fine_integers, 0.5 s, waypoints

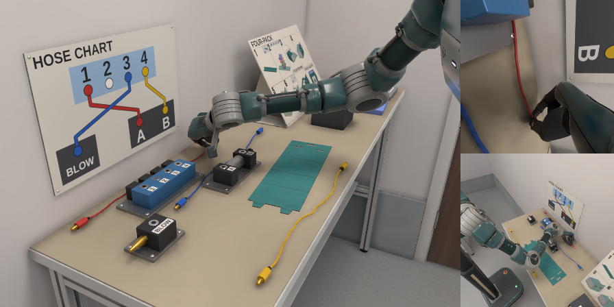R 591 -379 16, -6 -66 -75, 100 -9 0, 0, tips 15 39 123, 16 55 124, 7 46 62, -10 43 56, -22 42 51. Base. Camera 232 612 488, 26 -87 -43, -96 -29 0
59060,-37911,1627,18879,17295,-7177,0,1509,3899,12292,1627,5533,12438,685,4558,6214,-988,4327,5581,-2186,4177,5084,0,0,0

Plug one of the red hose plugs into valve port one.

59013,-37912,1270,18895,17311,-7179,1668,1484,2513,12438,1498,7029,12546,590,4317,7366,-977,4035,6559,-2138,3975,5749,-6,-13,0
